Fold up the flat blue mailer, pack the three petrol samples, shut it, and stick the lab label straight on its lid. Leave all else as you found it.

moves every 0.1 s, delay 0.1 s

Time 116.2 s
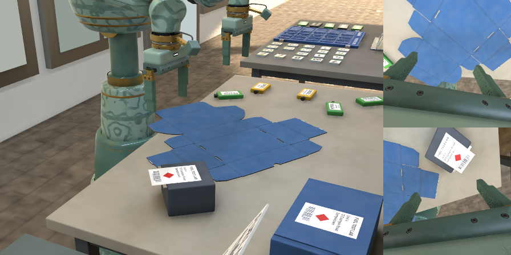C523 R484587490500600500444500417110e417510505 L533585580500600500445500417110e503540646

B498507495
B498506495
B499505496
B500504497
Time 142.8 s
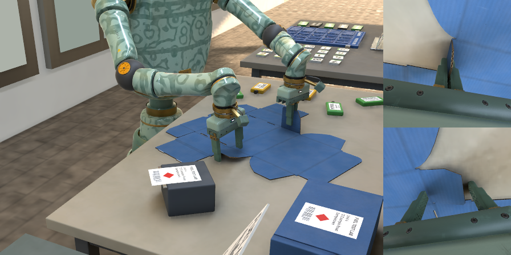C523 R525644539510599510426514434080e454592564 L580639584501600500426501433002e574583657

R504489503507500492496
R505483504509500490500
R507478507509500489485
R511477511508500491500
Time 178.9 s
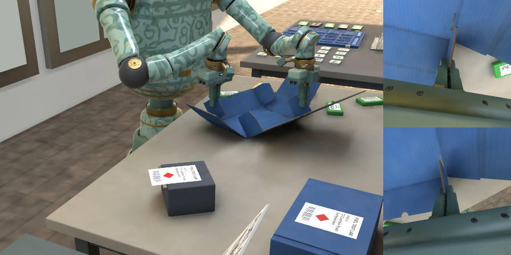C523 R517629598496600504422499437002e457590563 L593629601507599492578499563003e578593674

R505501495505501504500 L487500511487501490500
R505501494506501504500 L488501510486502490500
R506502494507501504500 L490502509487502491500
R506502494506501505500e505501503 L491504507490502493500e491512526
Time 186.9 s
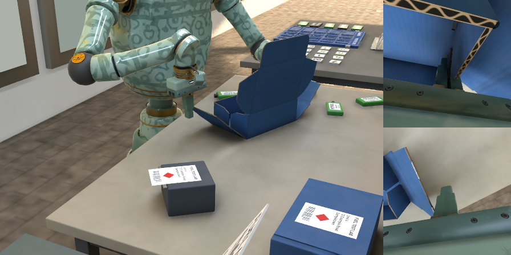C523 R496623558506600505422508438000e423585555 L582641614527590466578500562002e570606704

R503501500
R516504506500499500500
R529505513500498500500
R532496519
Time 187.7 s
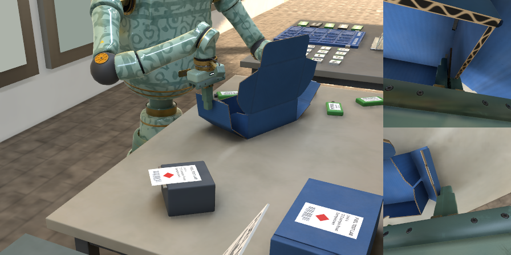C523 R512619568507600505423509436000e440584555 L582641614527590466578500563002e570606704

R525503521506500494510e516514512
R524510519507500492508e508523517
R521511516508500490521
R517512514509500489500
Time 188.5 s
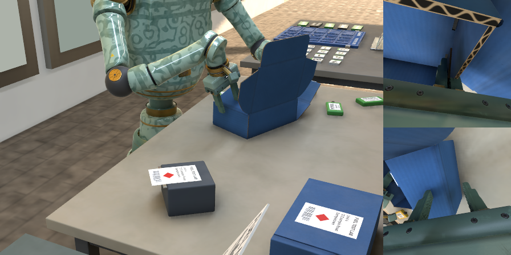C523 R529624582529593524429538441060e446598567 L582641614527590467578500562002e570606704

R511522500485501501491
R506524494479502503500e509509513
R502522490477503504472
R499518488477504504500
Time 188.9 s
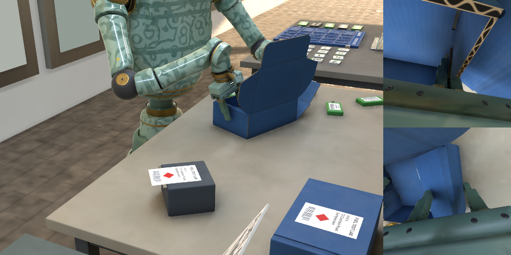C523 R534632583529595507428526435060e450602573 L582641614527590467578500562002e570606703

R498512488478505504476
R498505490482504501500
R499500492487502498491
R499498493493501498500
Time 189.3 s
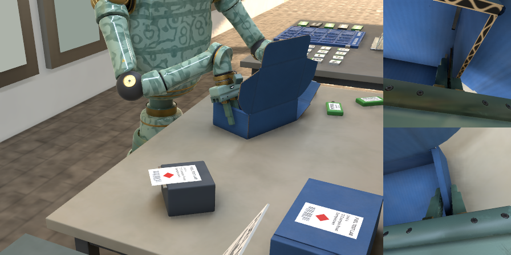C523 R533637579525594475424503435017e452604576 L582641614527590467578500562002e570606703

R500497496
R500497497
R500497498500500500497
R499502498
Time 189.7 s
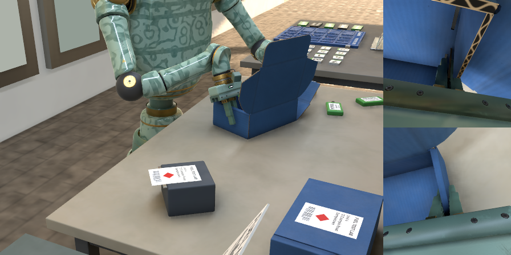C523 R533637578526592469423500436009e452604576 L582641614526590467578500562002e570606704

R500507498500500499500
R500511498
R500517498
R499523499
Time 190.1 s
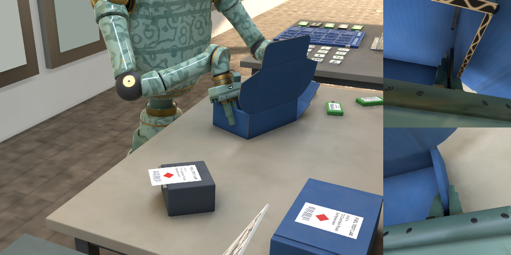C523 R533637578526591468423500436009e451604576 L582641614527590467578500562002e570606703

R499524499
R499520499
R499516499502501501506
hold
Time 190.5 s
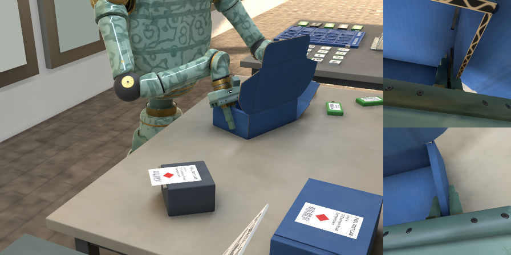C523 R533641578527590467424500436009e450605576 L582641614527590467578500562002e570606703

hold
hold
hold
R499514498499500504507
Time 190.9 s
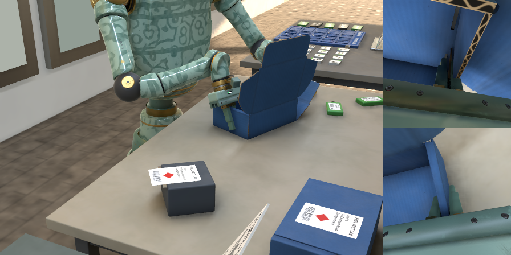C523 R533641578527591468423500436009e450605577 L582641614527590467578500562002e570606703

R498515498496500507500
R498514497494501508500
R498514496492502510507
R497514496491502511507
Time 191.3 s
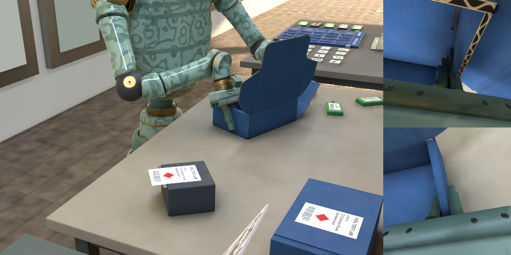C523 R532642578523591467425495434011e452605577 L582641614527590467578500562002e570606703

R498514496491503510507
R498513497492503509507
R498513497493502507507
R499513497495502505507
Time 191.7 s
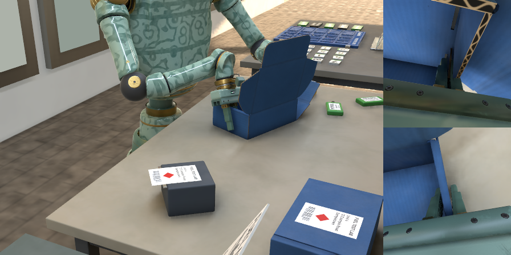C523 R532642577516591462425486435017e455606579 L582641614527590467578500562002e570606703

R499513498495502504507
hold
R499513498496502503507
R500512498498502502490
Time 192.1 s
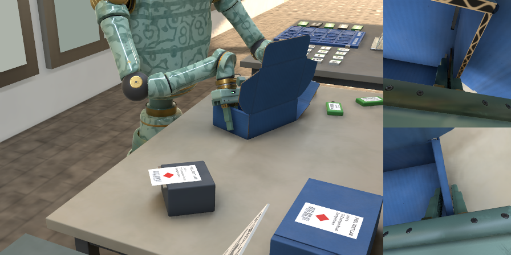C523 R532642577515590460426484435019e456606580 L582641614527590467578500562002e570606703

R501506500504502494500e491498492
R503499501510502488500
R502496500505500491493
R501496498500499497495
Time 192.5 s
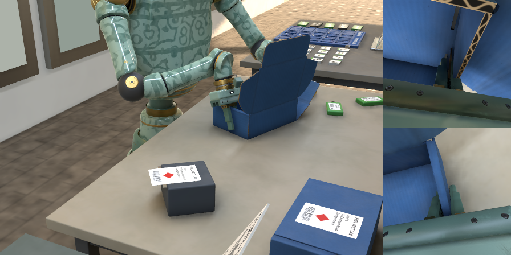C523 R532641578523592469423498436011e452605577 L582641614527590467578500562002e570606703

R501495498498500499495
R501496499499500498497
R501499499
R501504499
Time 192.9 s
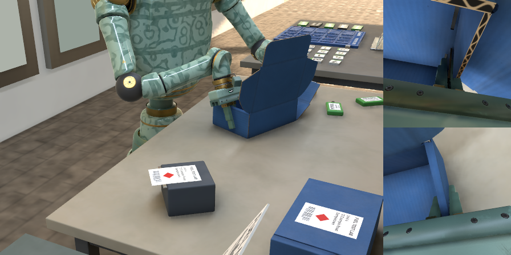C523 R533640578524592469423499436009e451605577 L582641614526590466578501562002e571606704

R501512499
R501519499
R500520499499500499506
hold
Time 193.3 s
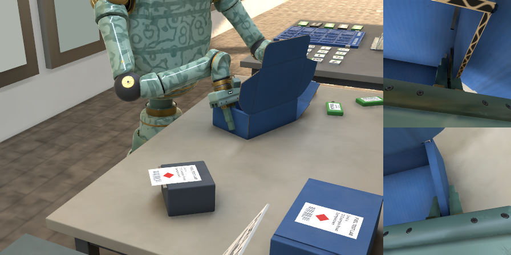C523 R533642578526592469423500436009e450605577 L582641614527590467578500562002e570606703

hold
L500509500
R500518499499500500507
R500518498497500503500
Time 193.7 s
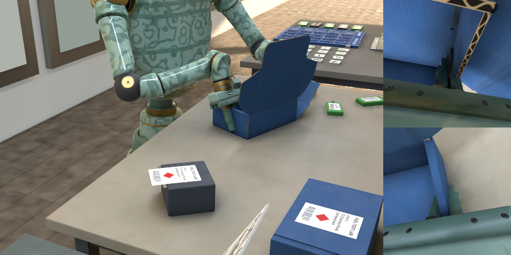C523 R533642578526592469423500436009e450605577 L582641614527590467578500562002e570606703

R499517498494501505500
R499517497492501507500
R498517497490502509507
R498516496489503511507
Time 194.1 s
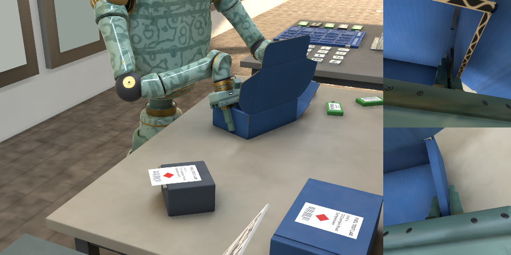C523 R532642578523592468425496434010e451605577 L582641614527590467578500562002e570606703

R498516496489503511507
R498516497490503508507e512501508
R499516497492503506507
R499516498493503505507
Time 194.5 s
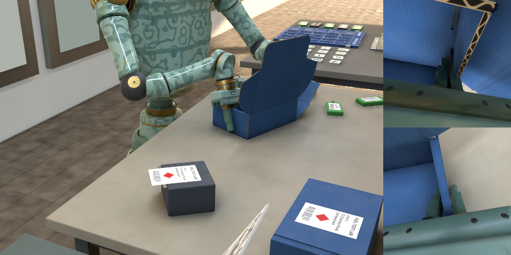C523 R532642577516591463426487434017e455605579 L582641614527590467578500562002e570606703

R500516498494503504507
R500516498495503503507
R500515498496502502504 L500509500500501501514
R501512499499502498500
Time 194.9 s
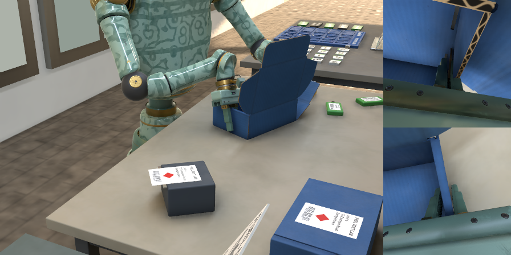C523 R532642577515591461425484435019e456605579 L582641614527590467578500562002e570606703

R502508500502502494490 L500504502499500500500
R502504500504501492500 L495484508499498500500
R502501500504500492500 L490462516499496501500
R501501499501500494495 L491450520498488504500
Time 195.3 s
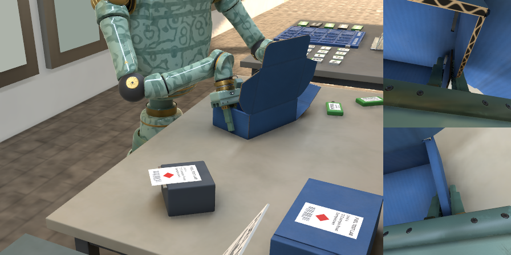C523 R532642578521592468423495436012e452606578 L581639616525591468578501563016e571606704

R500501499 L494451521498479508494
L501459522499469512500
L509467522499462515492e536463502
L515475523500457516500
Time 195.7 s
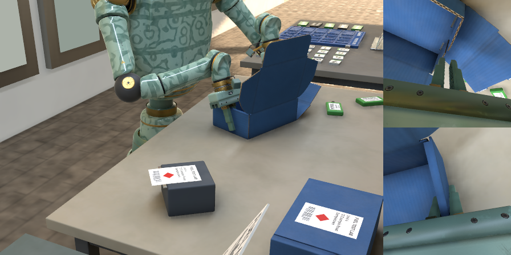C523 R533642577525592469423500436009e450605577 L578618625523593472555511583010e577601703

R500502500 L519482524501454517495
L523487523501453516500
L525490522502452514500
L526493520502452512500e511474516
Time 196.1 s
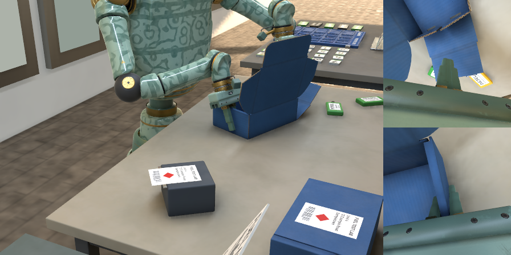C523 R533642577525592469423500436009e450605577 L586609635514598485487517598000e591582709

L527496519502453510500e506482514
L526500517502452508500
L524504514502452507500
L522508512502452505500
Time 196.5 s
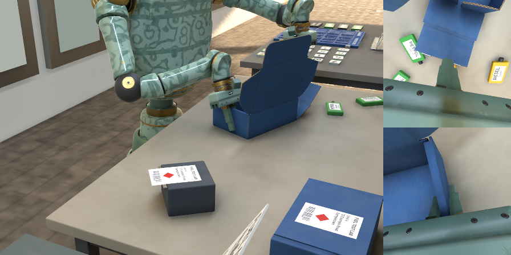C523 R533642577525592469423500436009e450605577 L598608643505600494422508562000e595573716

L520512511502452504500
L516517508501452505500e498501505
L511522504500451505500
L506528501499452506500
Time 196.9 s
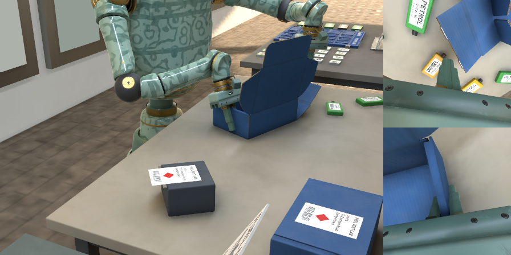C523 R533642577525592469423500436009e450605577 L606613648499600499400499493000e595569719

L503530499498456506500
R500502500499500499500 L502518499499473503500
L500505499499491501500
hold
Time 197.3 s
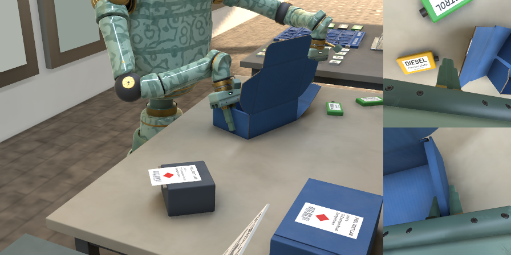C523 R533642577525592470423500436009e450605577 L609624648493600495423491437000e594572721

hold
L495513496500500499500
L490522491
L484506486500499500500
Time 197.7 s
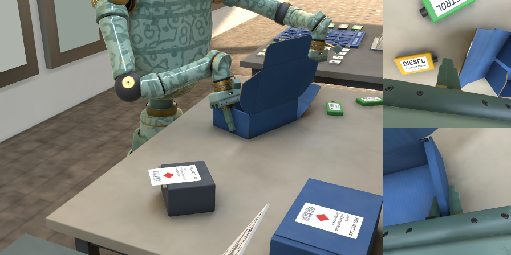C523 R533642577525592470423500436009e450605577 L608626647493600494424491436000e593573720

L478485482
L474478478
L472479476
L473480477500501501500
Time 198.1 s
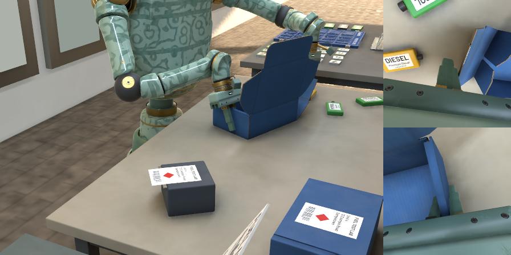C523 R533642577525592470423500436009e450605577 L599623639494600494424491435000e594575714

L474483478499501502500e502502479
L475492479497500504500
L476502480495500507510
L478509482493500509508
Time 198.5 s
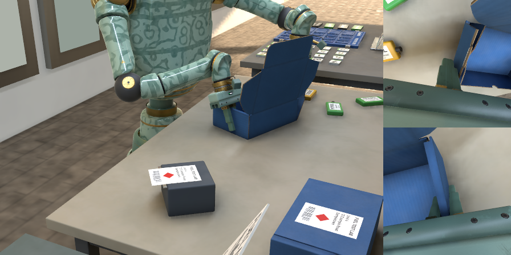C523 R533642577525592470423500436009e450605577 L587617629491599492424488436000e595575705

L480511483491500510522
L483511486490500510500
L487511489491500510540
L485512489494500508531
